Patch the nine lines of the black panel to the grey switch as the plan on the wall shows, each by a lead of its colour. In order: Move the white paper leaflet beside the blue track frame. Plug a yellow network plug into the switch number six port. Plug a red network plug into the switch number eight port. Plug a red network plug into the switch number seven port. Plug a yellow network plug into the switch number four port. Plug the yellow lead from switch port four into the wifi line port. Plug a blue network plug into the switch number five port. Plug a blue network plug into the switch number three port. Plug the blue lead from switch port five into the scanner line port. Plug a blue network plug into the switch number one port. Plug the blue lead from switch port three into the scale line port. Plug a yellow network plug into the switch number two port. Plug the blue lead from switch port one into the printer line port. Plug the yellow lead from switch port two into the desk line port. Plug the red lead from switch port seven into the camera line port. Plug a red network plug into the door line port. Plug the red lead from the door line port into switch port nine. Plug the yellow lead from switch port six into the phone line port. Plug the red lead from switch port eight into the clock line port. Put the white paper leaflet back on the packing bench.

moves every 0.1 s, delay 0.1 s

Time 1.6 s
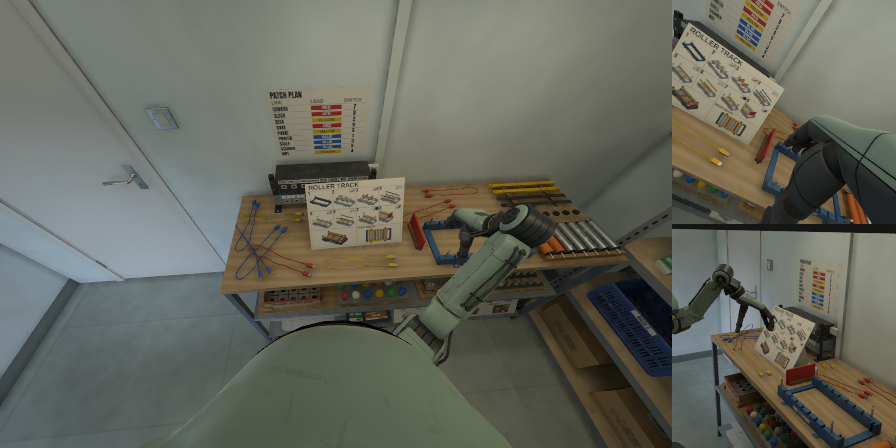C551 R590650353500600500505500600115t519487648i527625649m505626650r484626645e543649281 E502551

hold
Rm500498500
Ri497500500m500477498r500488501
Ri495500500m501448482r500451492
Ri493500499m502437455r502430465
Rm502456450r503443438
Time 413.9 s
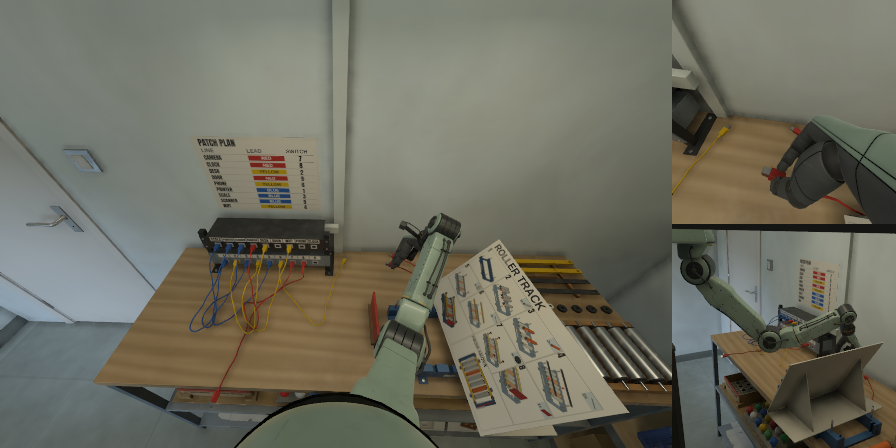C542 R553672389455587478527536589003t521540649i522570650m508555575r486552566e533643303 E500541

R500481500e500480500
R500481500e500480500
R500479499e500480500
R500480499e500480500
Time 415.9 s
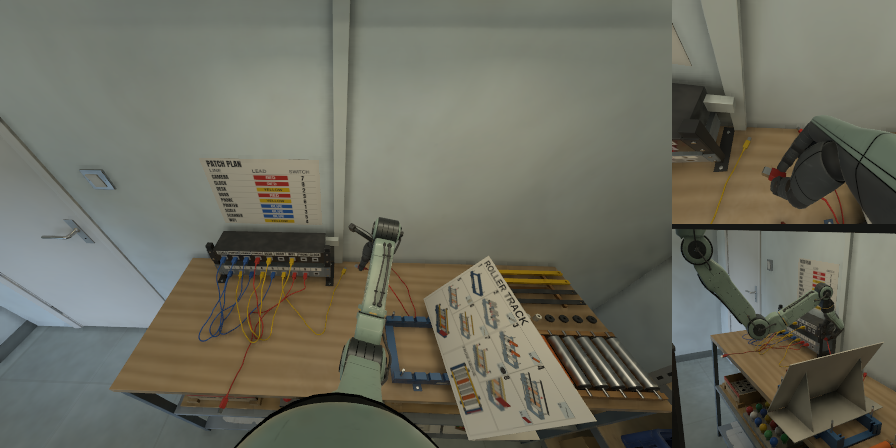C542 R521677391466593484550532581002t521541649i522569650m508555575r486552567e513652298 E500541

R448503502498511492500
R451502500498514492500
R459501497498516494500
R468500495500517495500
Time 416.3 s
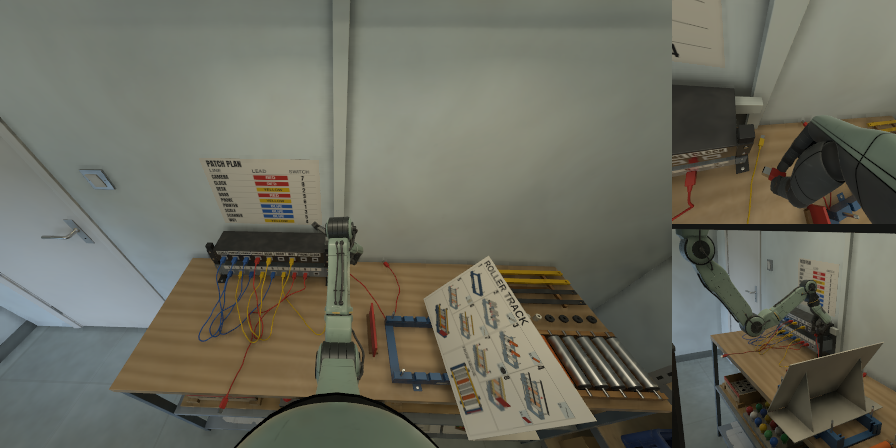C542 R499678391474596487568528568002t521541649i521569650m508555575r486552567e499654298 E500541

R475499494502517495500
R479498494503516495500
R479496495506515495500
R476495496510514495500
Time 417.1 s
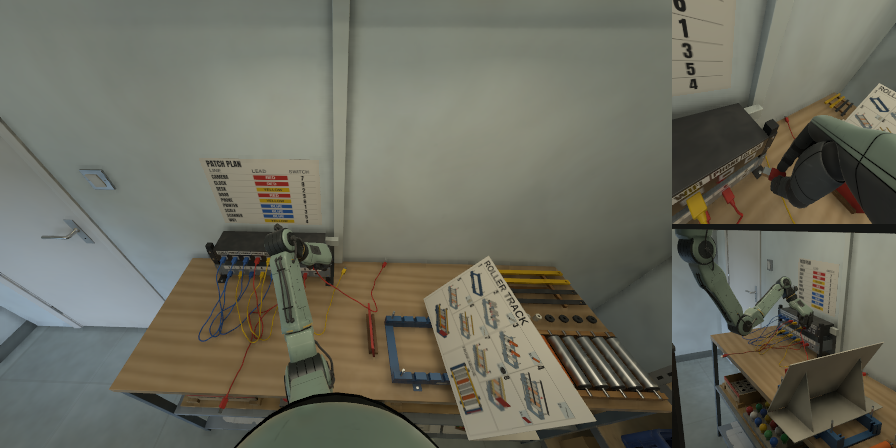C542 R476675389487597520593505536002t521541649i523570650m508555575r486552567e482657290 E500541

R451497502510512500500t501515496i501483494
R449502504506515502500t502515495
R454506503502517502500t503519493i503481492m500500501r500500501
R461507502499517501500t503523492i504477491
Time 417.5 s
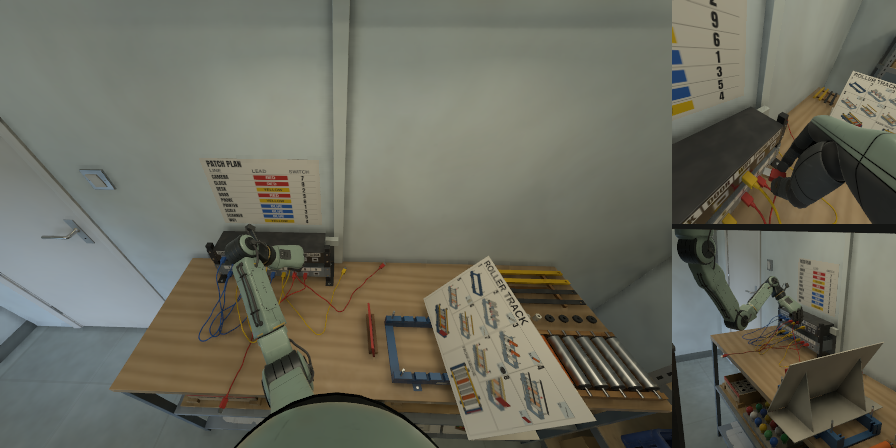C542 R455674391493593535599501517003t520540649i521569650m508554574r486552566e470654290 E500541

R469510501497516500500t504526490i505474489
R476512500497515499500t504530488i506472487
R485514501498511499500t504533487i506468485
R493515502499505500500t505534486i507467484
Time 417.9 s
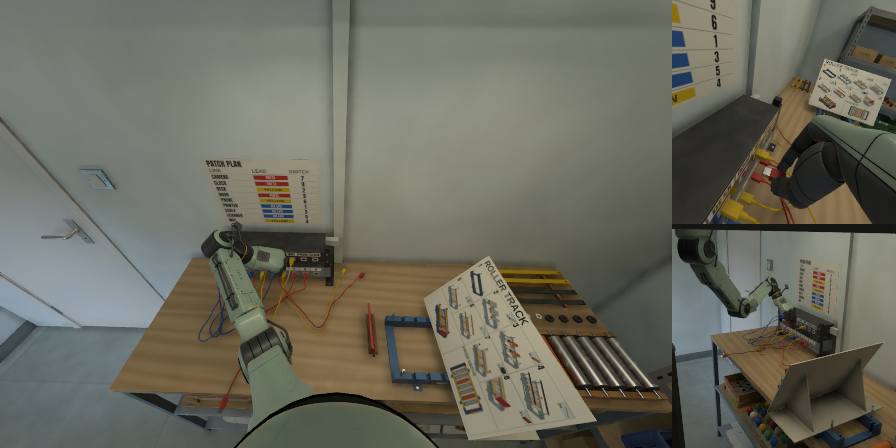C542 R442679391503594533600500493002t520541648i521569650m508554575r486552567e458643299 E500541

R499510502
Rt504531487i506470485
Rt504528489i505473487
R500500499500500500500t503520493i504479492m500500499r500500499
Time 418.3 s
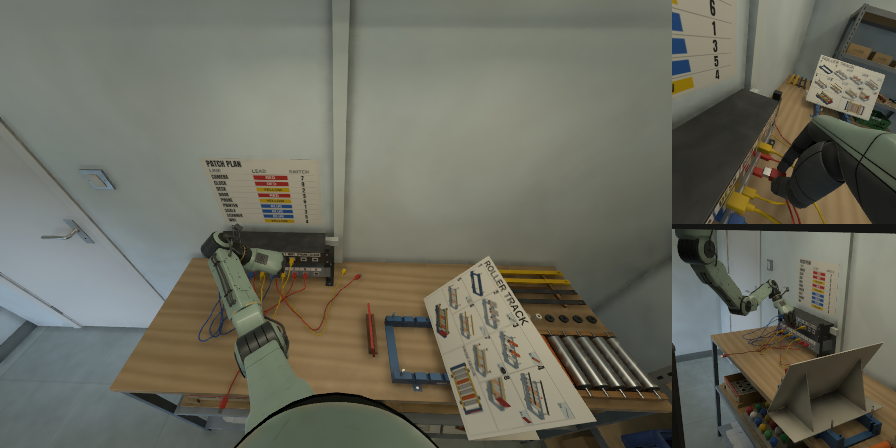C542 R441682392503594533599500490002t520541649i522569650m508555575r486552567e456641301 E500541

Rt502515495i502484494
hold
Rm500500501
hold
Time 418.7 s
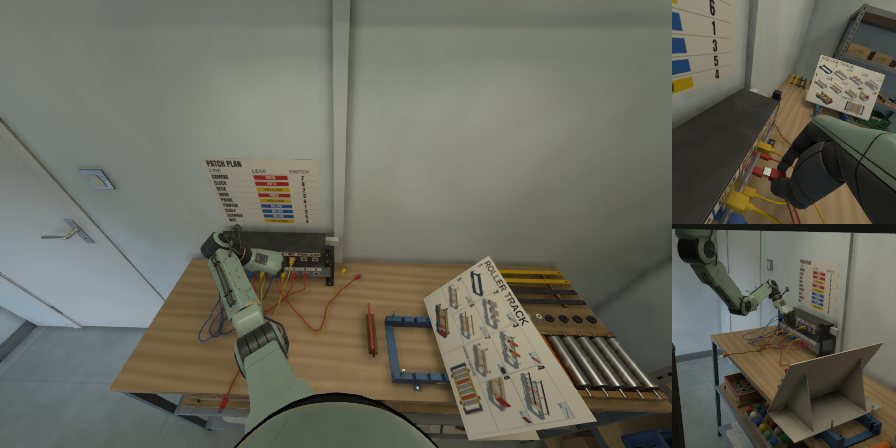C542 R441683391504594533599500490003t520540649i521569650m508554574r486552566e456641301 E500541

R500500501
R500501506500501500500
R500502511500502500500
R499501513500503500500
R499501511500503500500
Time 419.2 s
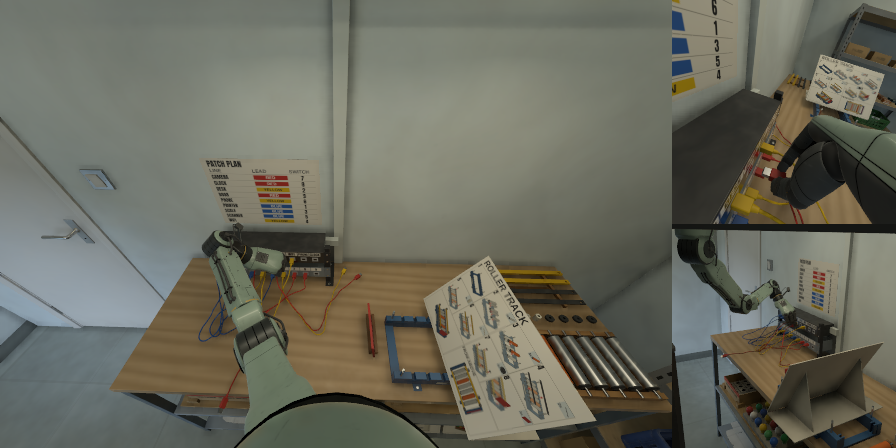C542 R441683394504594533599500488003t520540648i521569650m508554575r486552566e455638304 E500541

R500500508t503518495i503483494r500500501
R500500506t503516495i503484494
R500500507
R500500507500501500500
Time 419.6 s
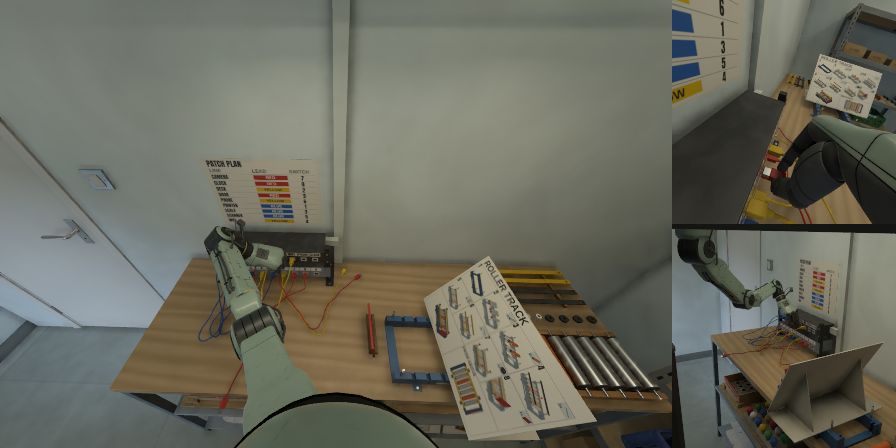C542 R441683398505594533599500486003t521540649i522569650m508554575r486552567e454633307 E500541

R500500507499502500500t502516495
R500501507500502500500t503518494i503482493
Rt504521493i503479492
R501500503t505524492i504476490
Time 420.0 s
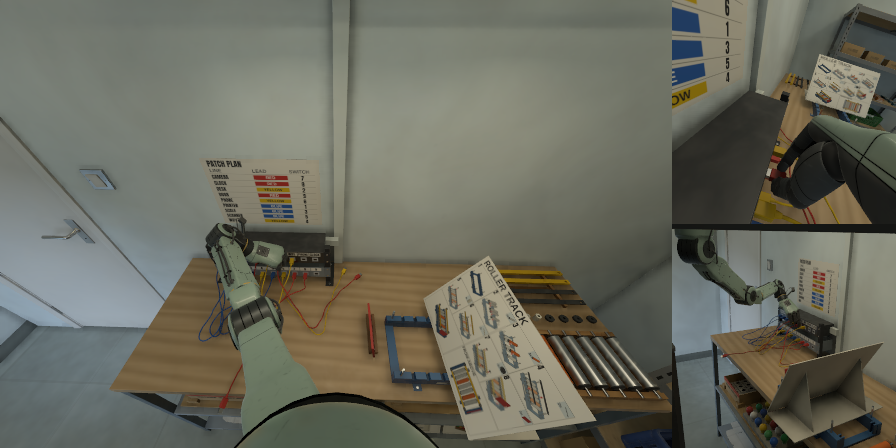C542 R441684401506595532599499483003t520540649i522569650m508555575r486552567e453629311 E500541

Rt505528490i505473488
Rt506531488i506469486
Rt506533486i505466483
hold
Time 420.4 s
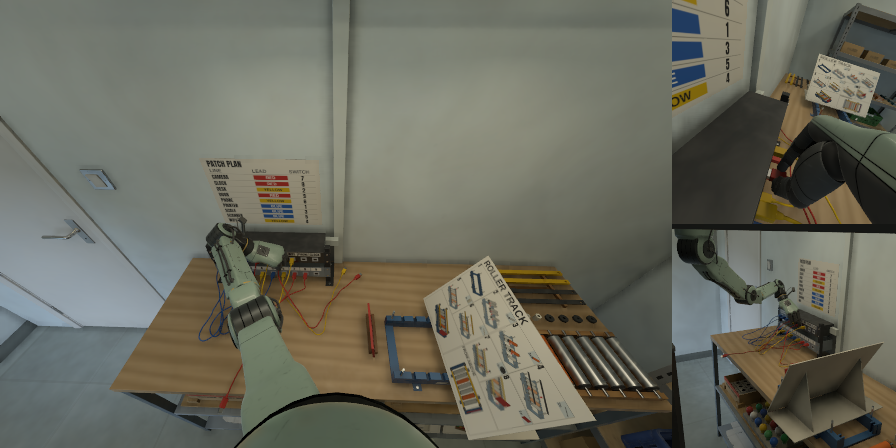C542 R441684401506595532599499483002t519541648i521569650m508555576r486552567e452629311 E500541

Rt508537483i508463480
R501501504500501500500t508540481i508460478
R501501505
R501500506i509460477
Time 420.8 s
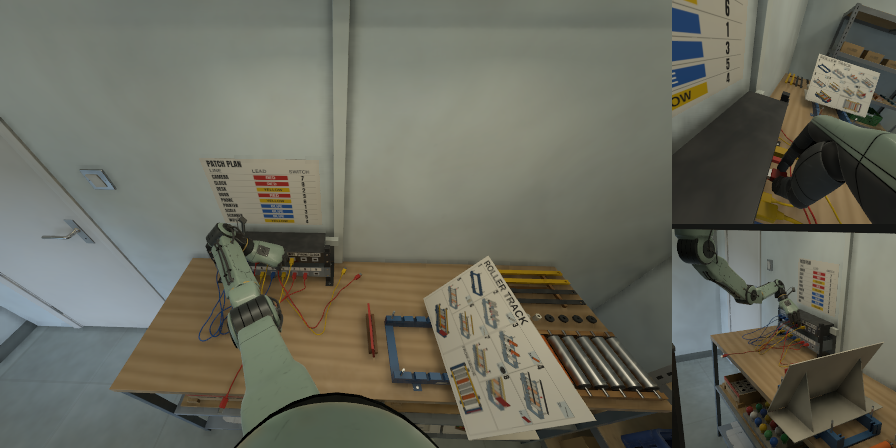C541 R441684401506595532598499483001t519542648i522569650m508555576r486552567e452628312 E500541

R500501506
R500501506
R500501505t508531487i507468485
R500501502t503511497i502488496
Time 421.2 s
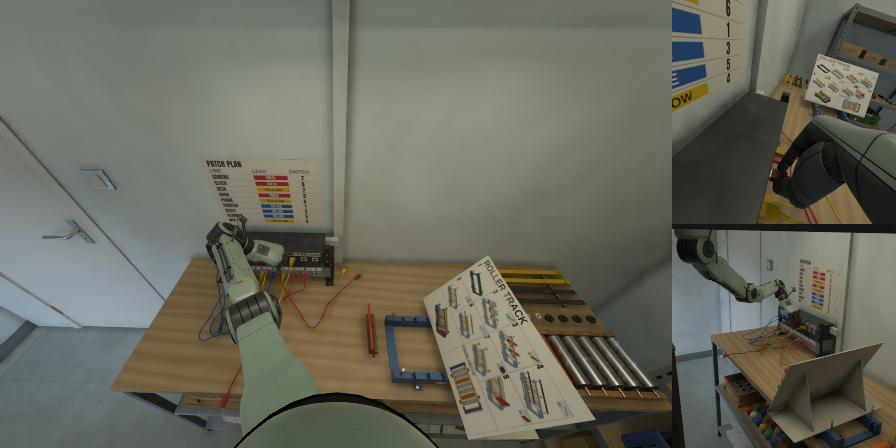C541 R441684402507595532598499482001t518542648i521570650m508555576r486552567e452626313 E500541

R500501499t500499500i500501500
R500501498
R501501497
R500501492t500500499i500500499
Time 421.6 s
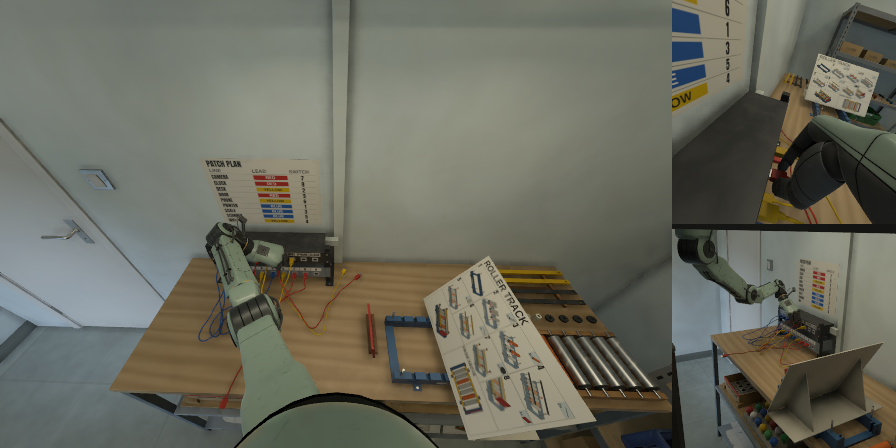C542 R441684401506595532598499482004t518540648i521572650m508555576r486552567e452628311 E500541

R499501486t500498500i500502500
R499501485t500497500i499503500
R499501489m500500501r500500501
R500501495t501499500m500501504r500498505
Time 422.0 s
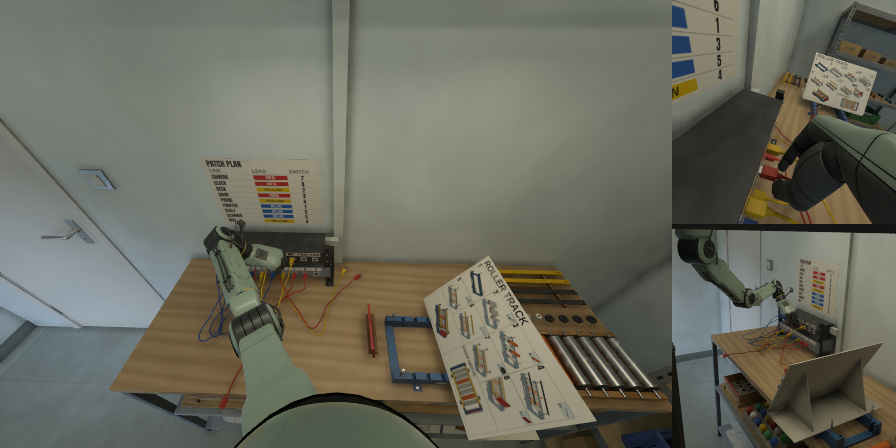C542 R441684396506595532598500482007t518538648i521574650m508555576r486552567e453633307 E500541

Rm500499506r500499506
Rm500498509r500499506
Rt501501500i500498500m499498510r500498508
R500500499t501504500i501495500
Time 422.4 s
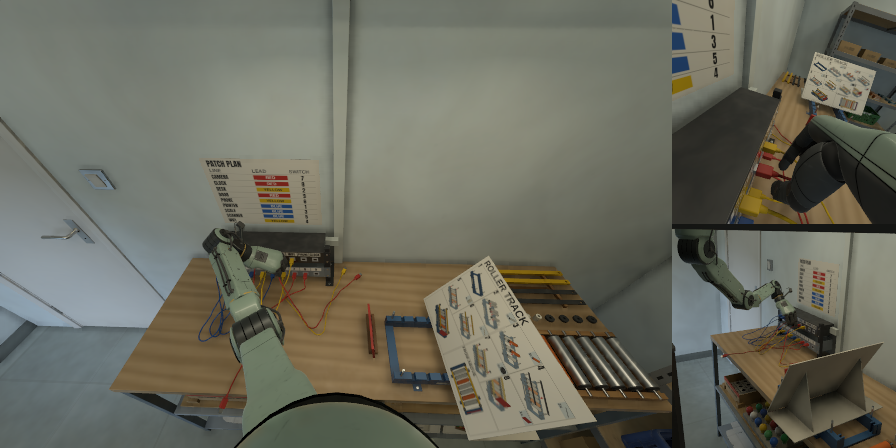C542 R441684395506595532598499482008t519537648i521575650m508553582r486551574e454634306 E500541

Ri501495500m500500504
Rt500503500i500494500
Rt500503500i500495500
Rt500503501i501494500
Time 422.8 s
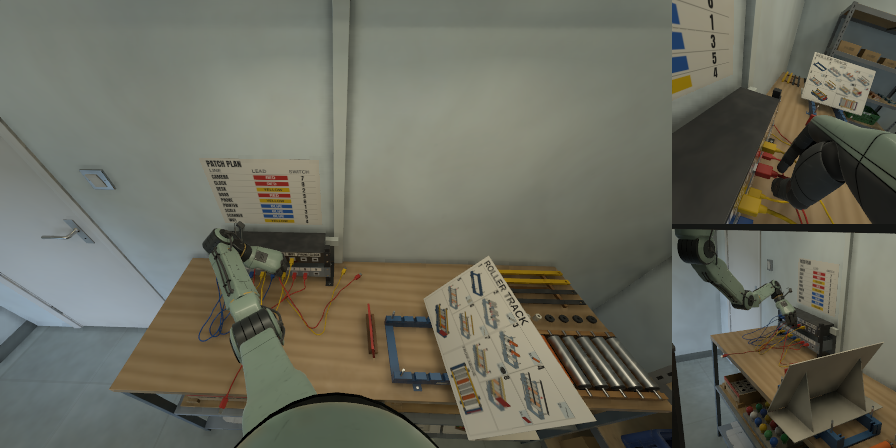C542 R441684395506595532598499482002t519541648i521570650m508552590r486549580e454635306 E500541

Rt500503501i501494500
Rt500504500i501494499
R500500502t500506499i500499499
R499500508t500504500
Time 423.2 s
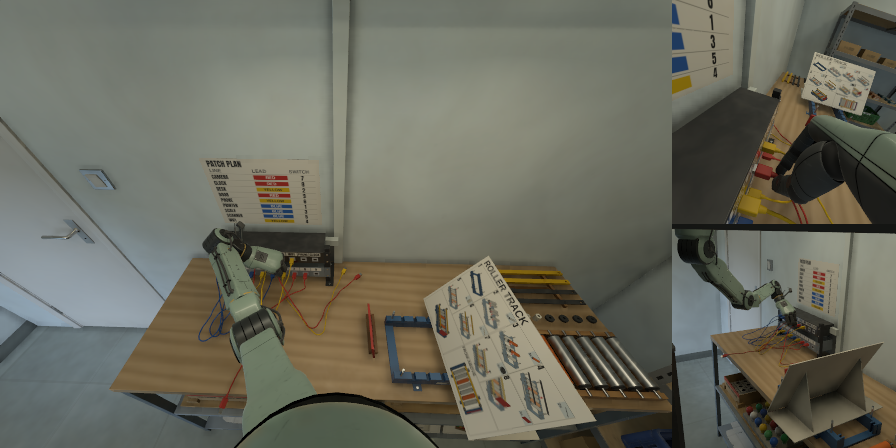C542 R441684395506595532598499482000t520544649i522565651m508552590r486549580e454635306 E500541

R498499514t502514495i503484494m500500498r500500499
R498499515t505528488i506468487m500499496r500500496
R498499515t508541478i510454475
R498500515501499501500t507536481i509455476m500500496r500500496
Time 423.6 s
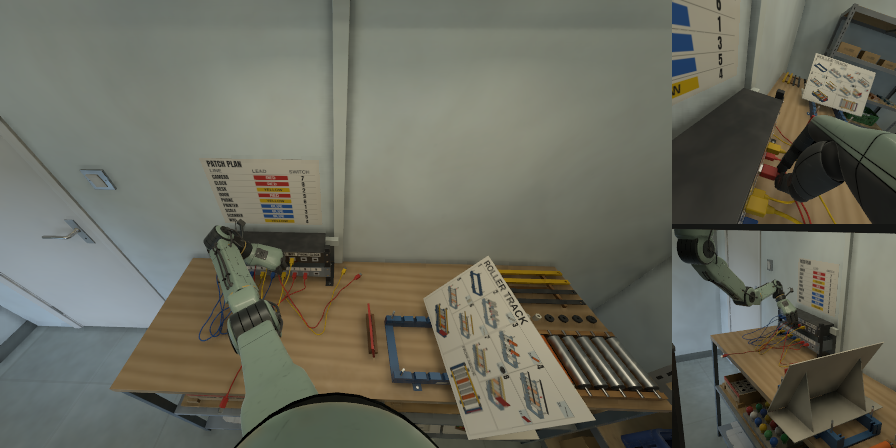C541 R440684398507595531598499482000t517549648i522567651m508552588r486549578e452630311 E500541

R498502515t506524488i509458479m500500496r500500497
R498503514t506521490i508461482m500500496r500500497
Rt505516493i507465485m500500496r500501497
Rt504512495i505469488r500501497
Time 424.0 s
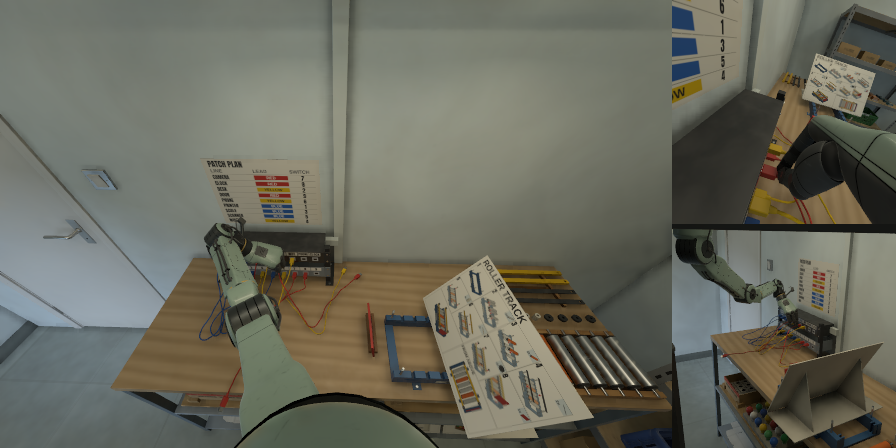C541 R440683400507595530598499482000t518558645i521568652m508552583r486549573e451628313 E500541

Rt504508497i505474490m500501499
Rt503503499i503479493m500501501r500500501
Rt503499501i503485496m500500502r500500502
R499504513t503498501i502487496m500500502r500500503
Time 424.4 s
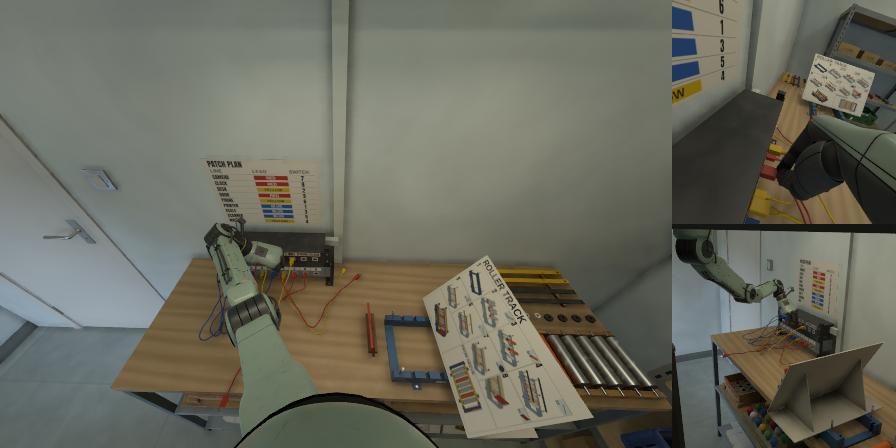C541 R440683400507595530598499482000t517556645i521567651m508553581r486550572e451627314 E500541

R500504506t503495502i502491498m500500503r500499503
R502504498t502488503i500503500m500500505r500499505
R502505498t502484503i499510500m500500507r500499506
R501503499t501493503i500501499
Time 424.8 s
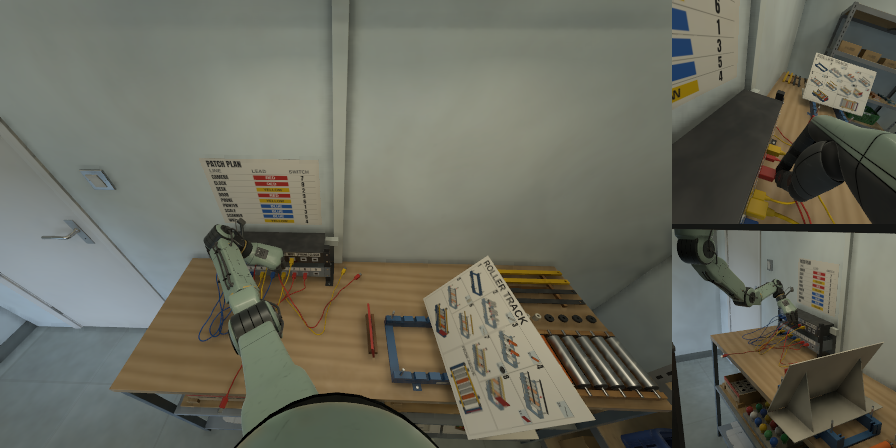C542 R441683397506595532598500482000t519551647i522566651m508552586r486549577e453631309 E500541

R501495498500498499500t501494502i500501498
R501486498500495499500t501494501i500502499
R505485498499491500500t501489500i499508500
R509489498498486499500t500500499i500501500
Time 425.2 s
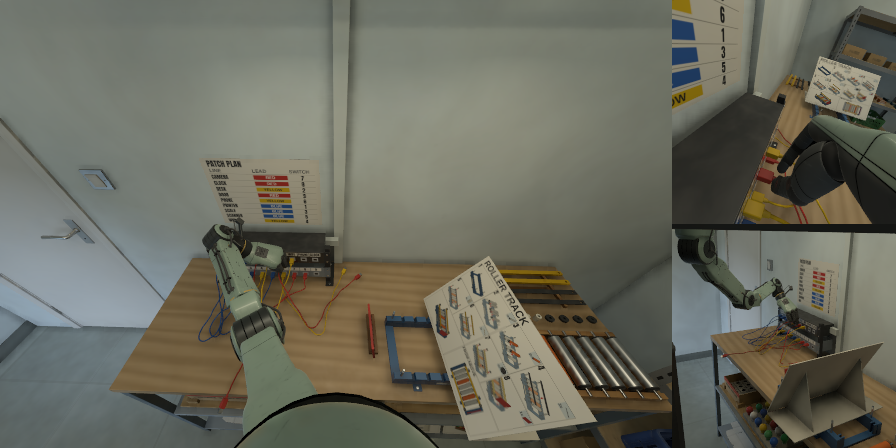C542 R441680397505595532599499488003t520539649i522571650m508553590r486548580e454634307 E500541

R513494498498483498500t500501499i500502500
R515497498498482497500t499499500i499504500
R517499497498482496500t500493500i499508500
R518500496498482495500i499507500
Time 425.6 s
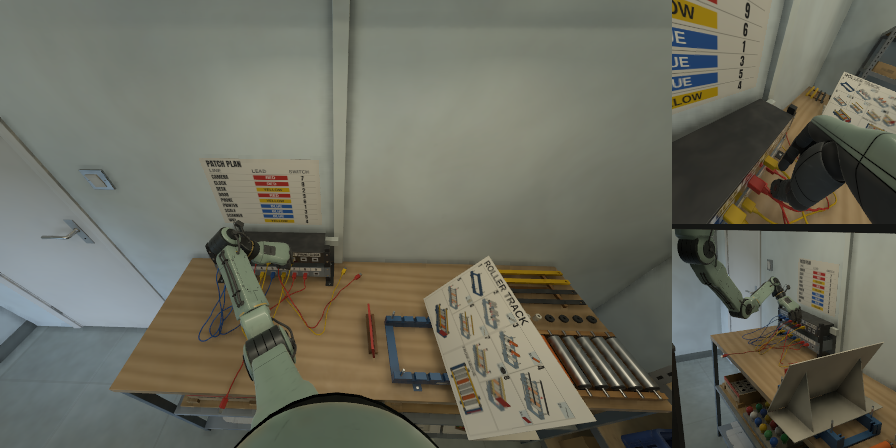C542 R447677396500596529599496514008t520537649i521576650m508553590r486548580e460644300 E500541

R518501495497483494500
R519501494497483494500t500498500
R519502493496483493500
R519503492495483493500
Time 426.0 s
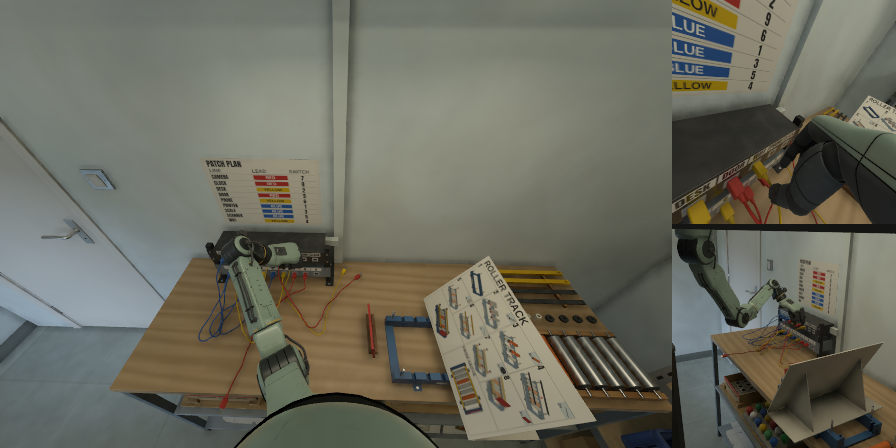C542 R455678393501597524591489540016t520531649i520581650m508553590r486548580e468652293 E500541

R518505492494484493500
R518507492492485494500
R516509493491485494500
R515512494490485495500
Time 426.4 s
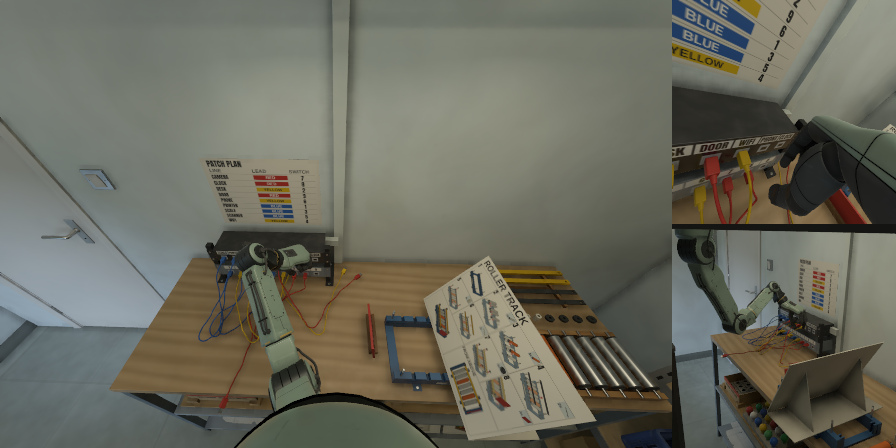C542 R463680389506599514577487563017t520531649i520581650m508553590r486548580e474658287 E500541

R513515494489486496500
R513518495488486496500
R512519496489485496500
R512519497491484497500
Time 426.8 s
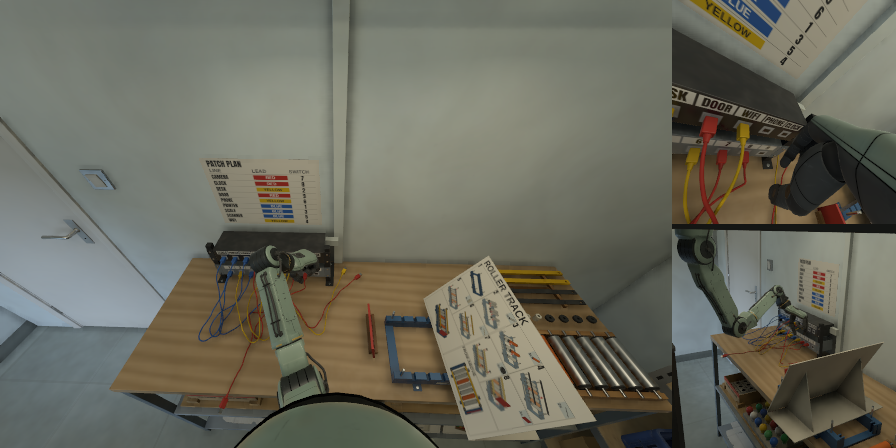C542 R469688386511599499560494580017t520531649i520581650m508553590r486548580e479660285 E500541

R513519497492484496500
R514518498494484496500
R515517499495483495500
R515517498496482495500
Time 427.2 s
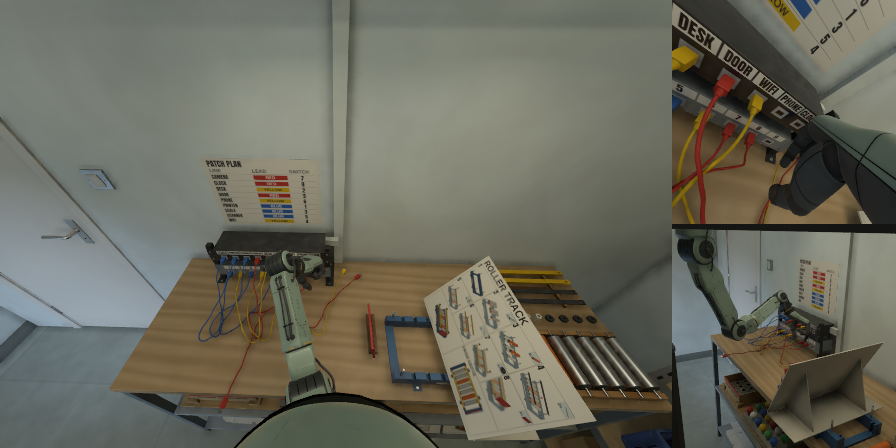C542 R476696385519598491538501593017t520531649i520581650m508553590r486548580e483661282 E500541

R516515499498482494500
R518513499499483494500
R520512499500483494500
R521511499500482493500
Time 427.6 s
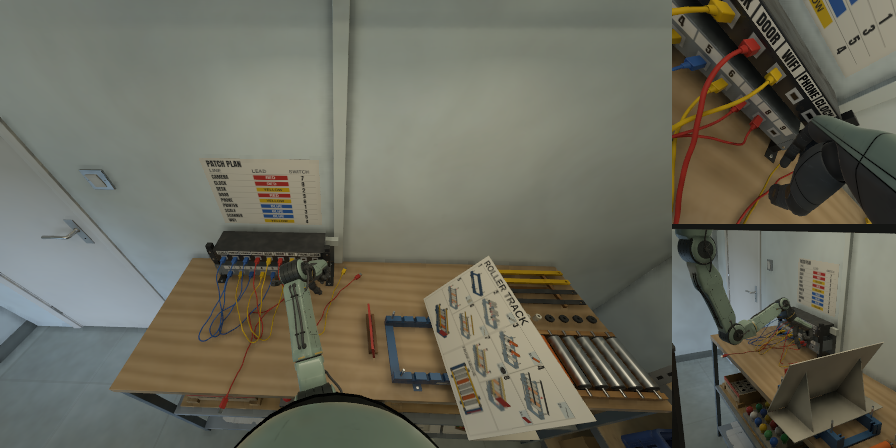C542 R484702384530595494511503599017t520531649i520581650m508553590r486548580e487664277 E500541

R524508499500483492500
R527505500500483492500
R528502502501483493500
R528500504502483493500
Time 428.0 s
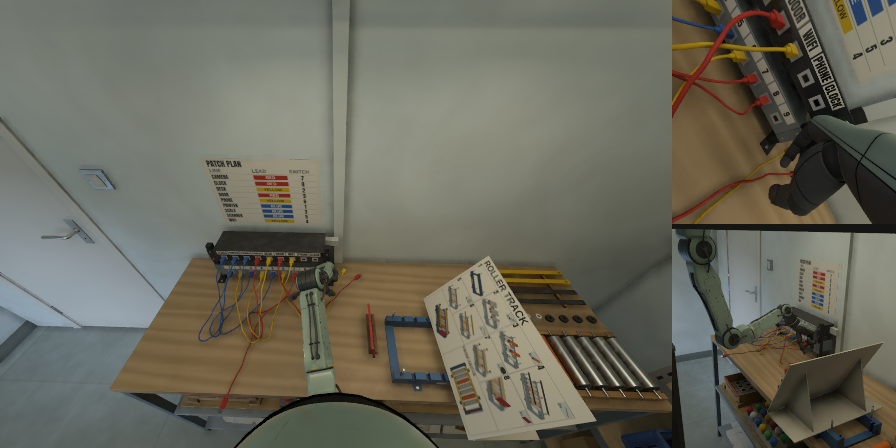C542 R495705385542591503485503599017t520531649i520581650m508553590r486548580e492667271 E500541

R527498506502483492500
R525496509503483492500
R521494512504483493500
R518494514505483493500
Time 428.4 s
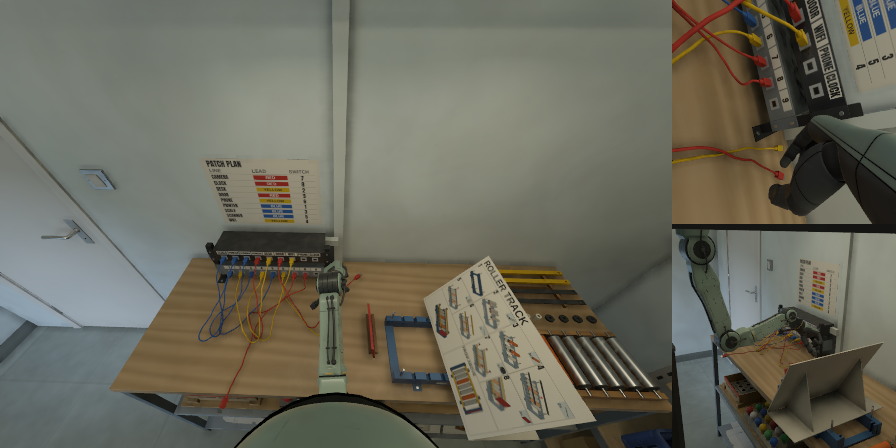C542 R507704389549585519460503592017t520531649i520581650m508553590r486548580e496668268 E500541

R516494516506484492500
R515496517507485492500
R513501515507487493500
R511507512506490494500
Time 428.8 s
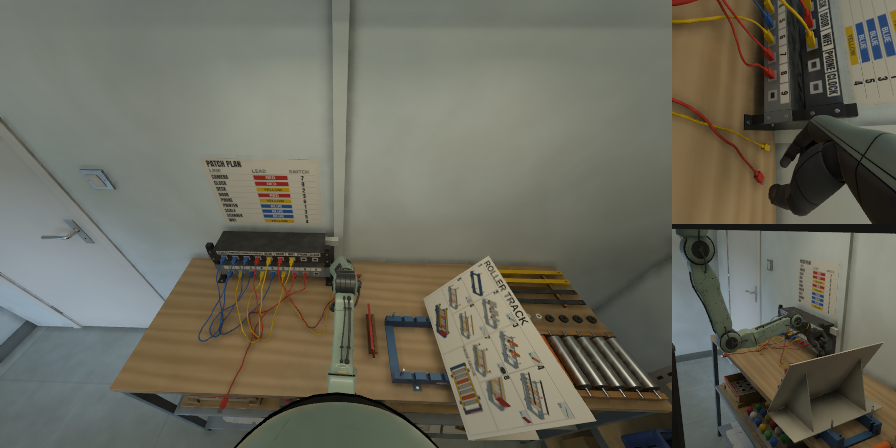C542 R514701396552577538440501580017t520531649i520581650m508553590r486548580e499667268 E500541

R507513508504494496500
R504516504503497498500
R501511501
R500504500500499500500
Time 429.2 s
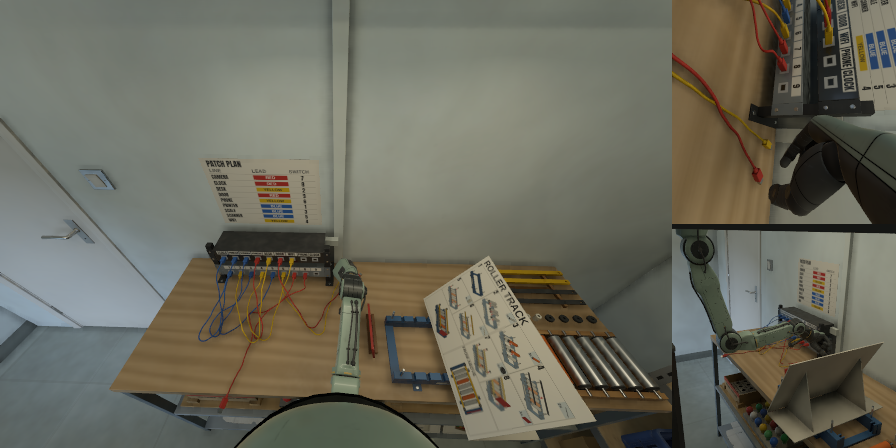C542 R517707400552572546433500574017t520531649i520581650m508553590r486548580e500667268 E500541

hold
hold
R503505508
R507512515
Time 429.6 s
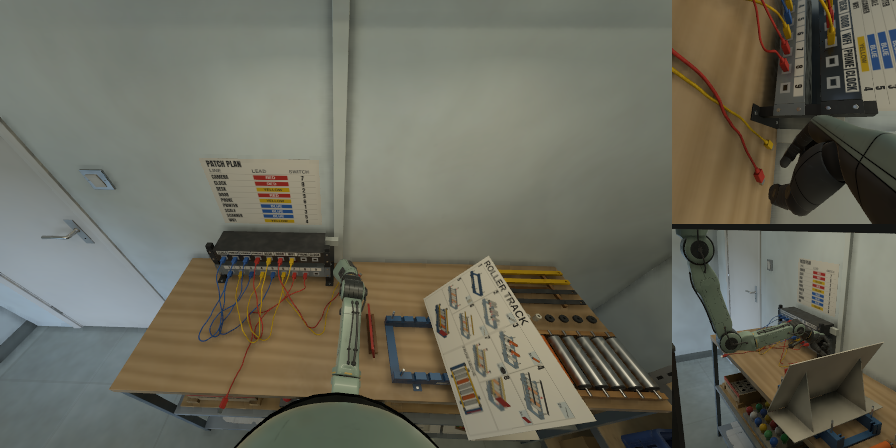C542 R517707400552572547433500574017t520531649i520581650m508553590r486548580e500667268 E500541

R510519519
R510523520500499500500
R506522514
R503519507
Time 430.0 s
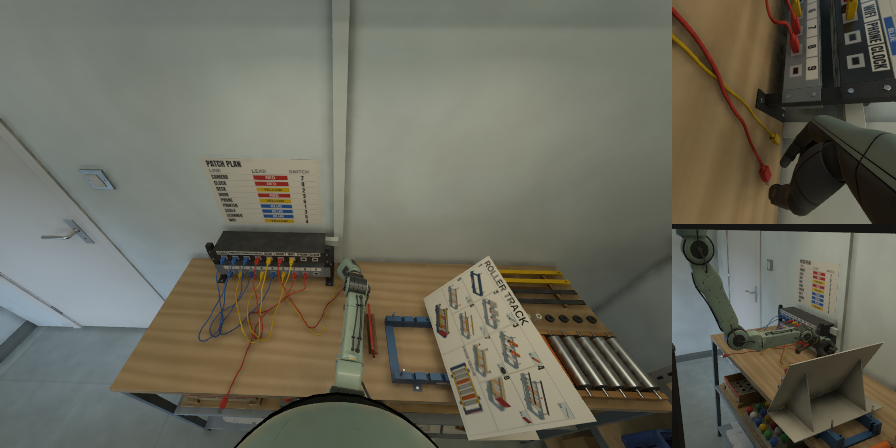C542 R521716408551572547432500574017t520531649i520581650m508553590r486548580e502665276 E500541

R501515502
R500511500
R500506500
hold
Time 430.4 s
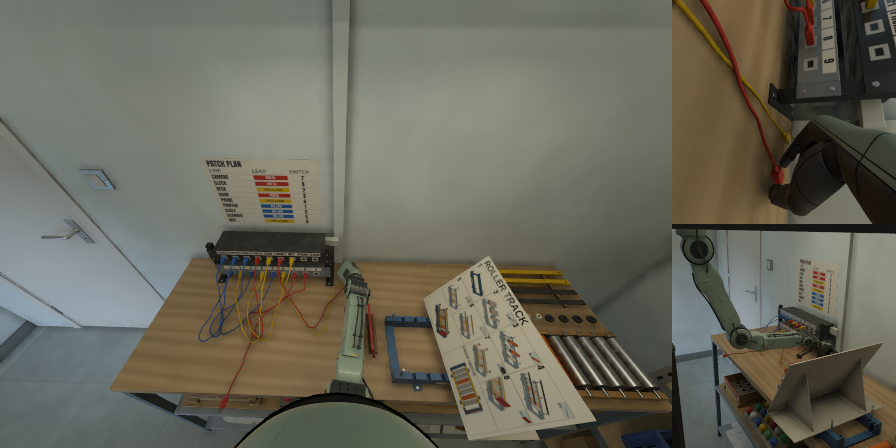C542 R522722410551572547432500573017t520531649i520581650m508553590r486548580e503664279 E500541

hold
Rt500502500i500498500
Rt500505500i500495500
hold
Rt500505500i501494500
Rt500504500i501494500
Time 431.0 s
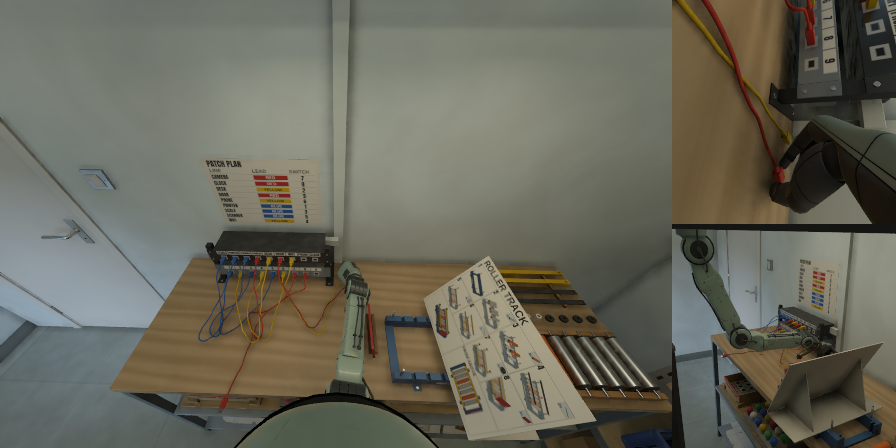C542 R522722410551572547432500573012t520535649i520578650m508553590r486548580e503664279 E500541

Rt500504500i501493500
Rt500504500i501493500
Rt500504500i501492499
Rt500501500i501496499
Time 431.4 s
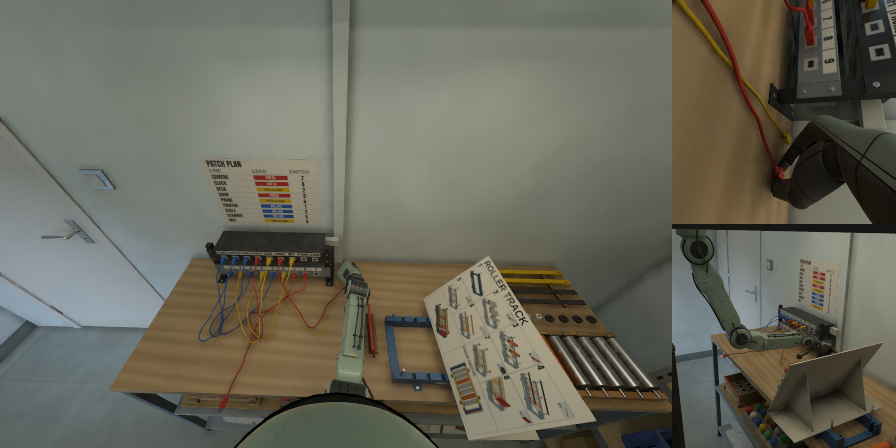C542 R521722410551572547432500573004t520539649i521573651m508553590r486548580e503664279 E500541

Rt501513496i503485495m500500498r500500498
Rt503526490i505473489m500499496r500500496
Rt504534485i507465483
Ri506465483m500500496r500500496
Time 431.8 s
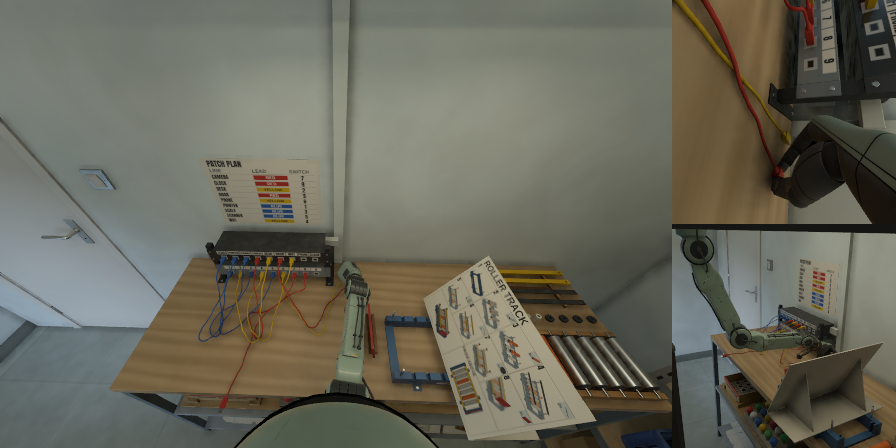C542 R522721410551572548432500573001t520542648i522571651m508552588r486548578e503664279 E500541

Ri506463482m500500496r500500497
R500501500i507464483m500500496r500500497
R500495500t506532486m500500496r500501497
R500488500500499500500
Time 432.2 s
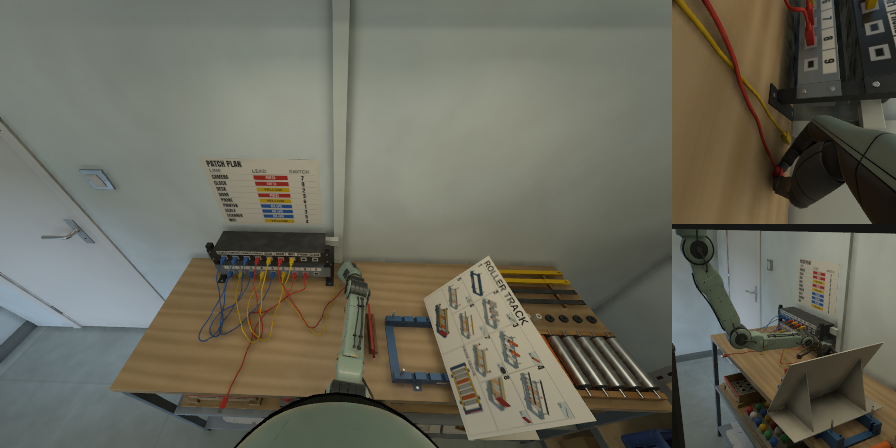C542 R521722410551572547432500573000t518543648i521571651m508552582r486548573e503664279 E500541

R499478500500498500500t505526490i505470487m500500496r500501497
R497473497500497500500t504519494i504477491r500501497
R494478493500495500500t504515495i502480493m500500497r500501497
R490488487500493501500t504519493i502476491m500501498r500501498
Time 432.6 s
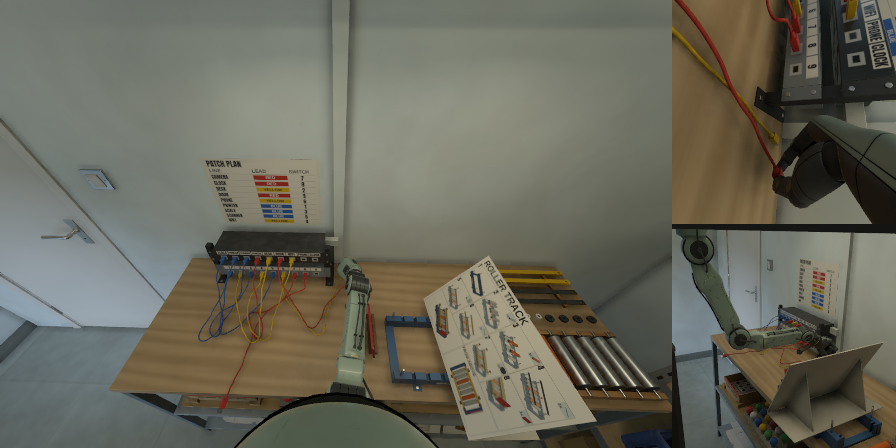C542 R521713409550572549430500571000t519543648i523571651m508552578r486550570e503664277 E500541

R485496477500491500500t505524491i504474489r500502498
R481502468501489500500t505527489i505471487m500502499r500501499
R477501468502488500500t505531487i506468485
R475497473502488500500t506534485i506465483
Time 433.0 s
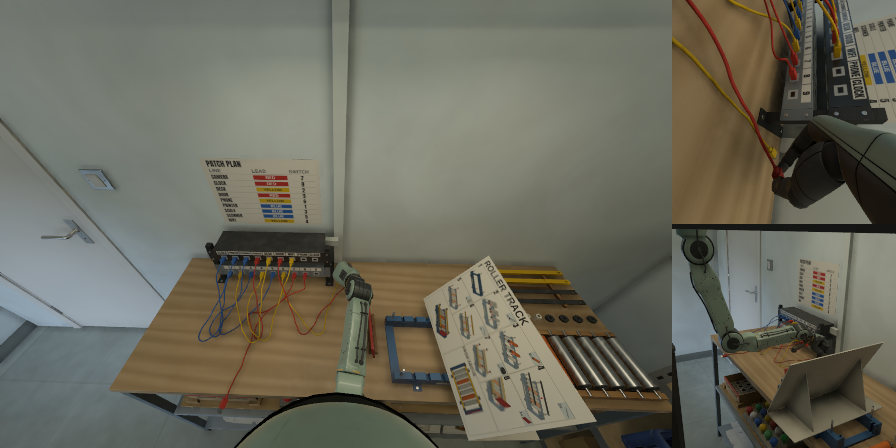C542 R514711400542572555421499561001t519542648i522570651m508554576r486552567e502667267 E500541

R471495481502487501500
R466494488501485502500
R462489490498485500500
R460484491497485498500
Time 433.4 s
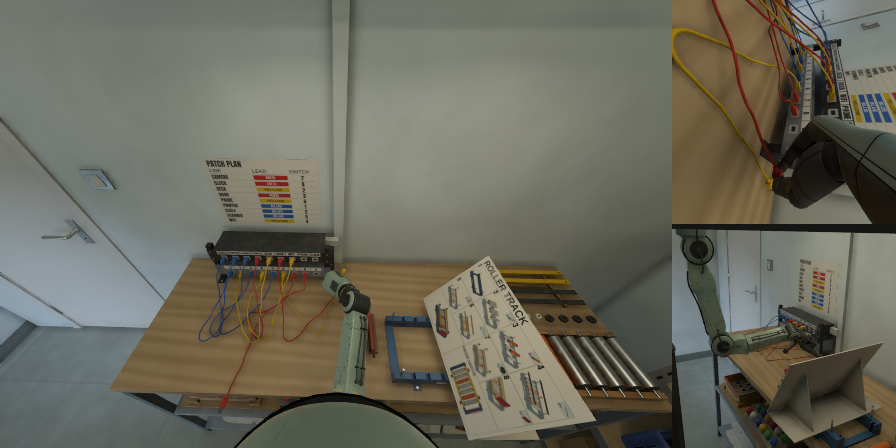C542 R501708391529570565410497544001t519542648i522570651m508554575r486552567e500670259 E500541

R459483494497485498500
R461486499498484499500
R468495505499486500500
R477505509500489501500
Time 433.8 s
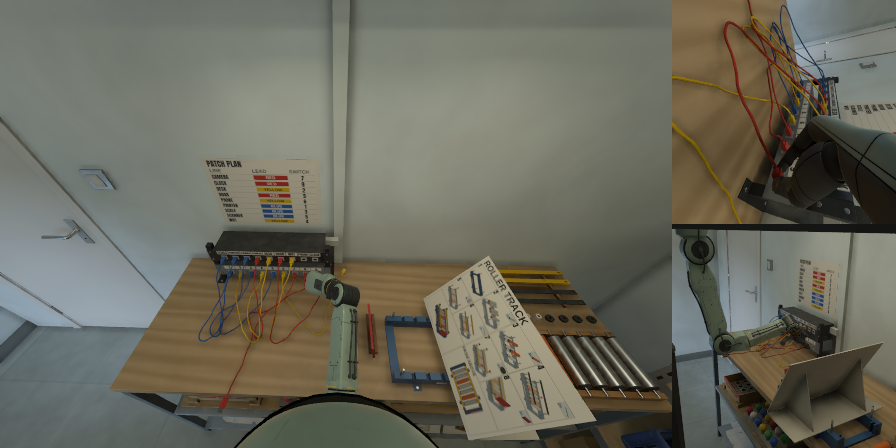C542 R483702389516572568403501523001t519542648i522570651m508554575r486552567e498669262 E500541

R487512509500493501500t508533485
R494515507500497501500t507530487i505468485
R498510503t507527489i505471487
Rt506520493i503478491m500500499r500501499
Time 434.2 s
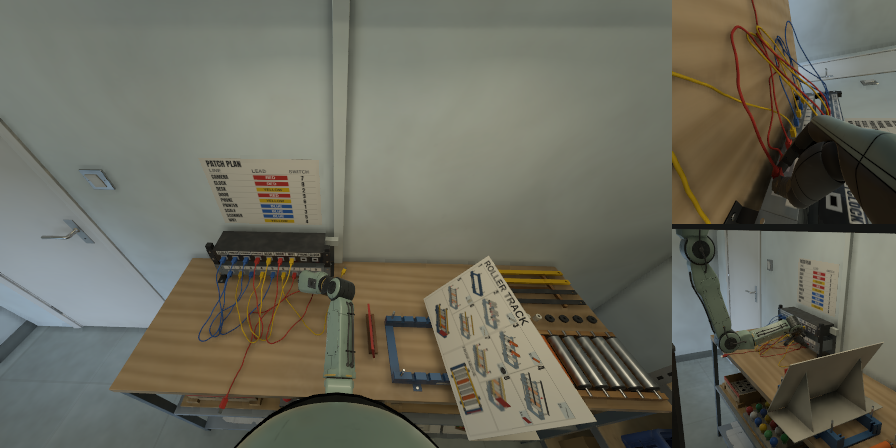C542 R476706392508572569401500512001t520542648i522570651m508554575r486552567e498668267 E500541

Rt505515495i502483494
hold
Rt502516495m500500501r500499501
R500500501500499500500
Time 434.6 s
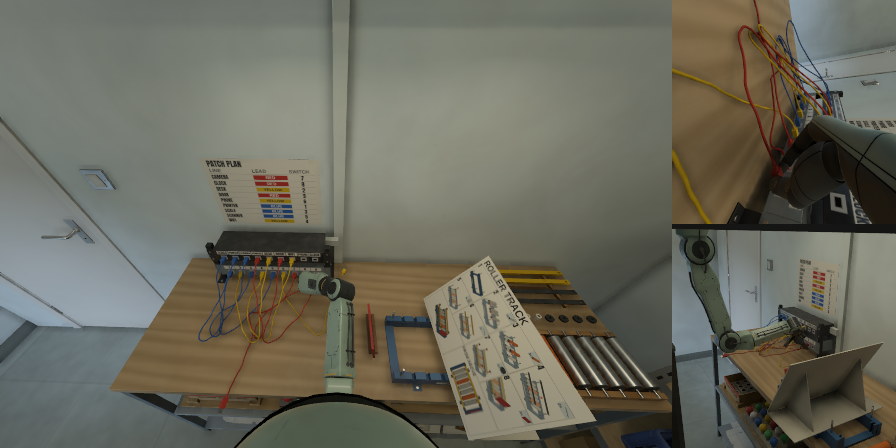C542 R476707392508572569401500512002t523541648i521570651m508554575r486553566e498668267 E500541

R500501503500495500500
R501501505500491500500
R503501506500490500500
R504502507500490500500
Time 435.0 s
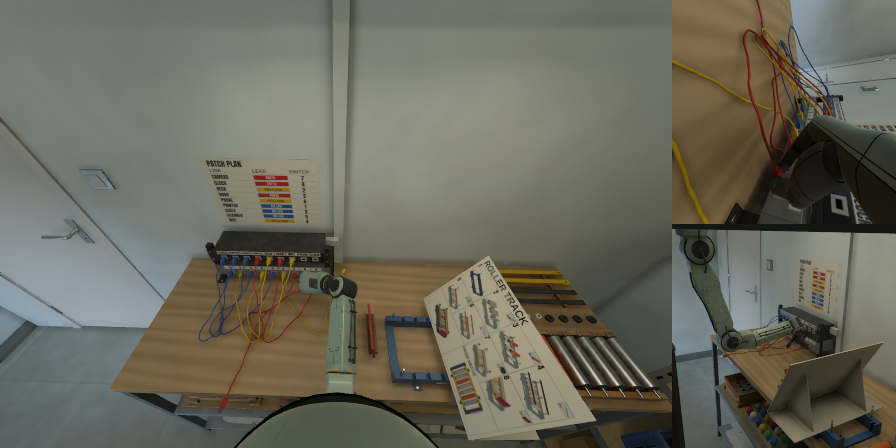C542 R475707394503572570400500504003t522540648i521570651m508554576r486552567e499667271 E500541

R502501506500492500500
R501500505500495499500t501517495
R501500504
R501500506
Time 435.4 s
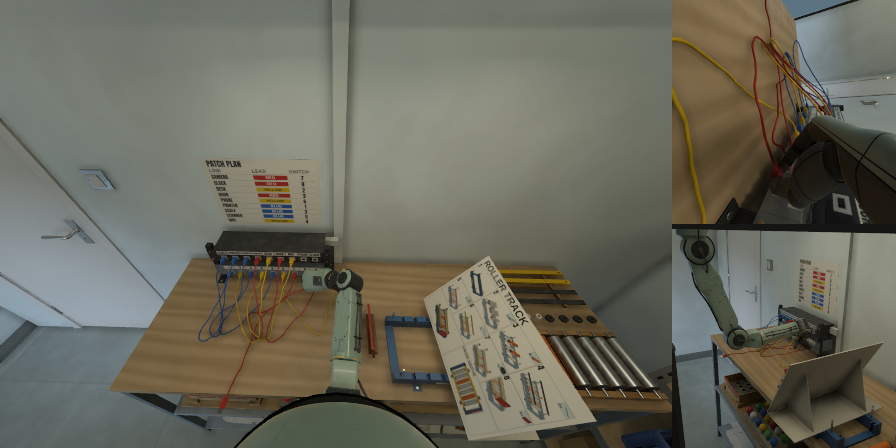C542 R476708396495572570400500493003t522541649i521570651m508554576r486552567e500665277 E500541

R500500506
R500500506500499500500
R500501506500498500500
R501501507500498500500t500518494i503482493
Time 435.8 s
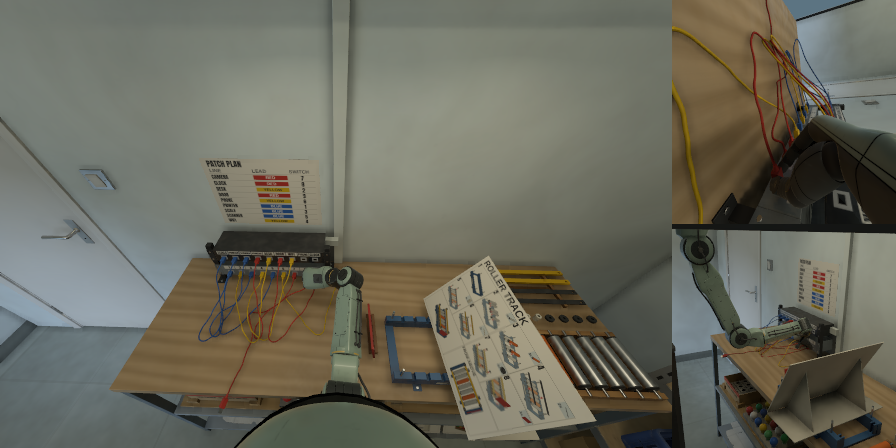C542 R476708398495572570400501492003t522541649i521570651m508554576r486552567e501664279 E500541

Rt500522492i504478491
Rt501525491i505475490
Rt501528489i505472488
Rt501531487i502468485
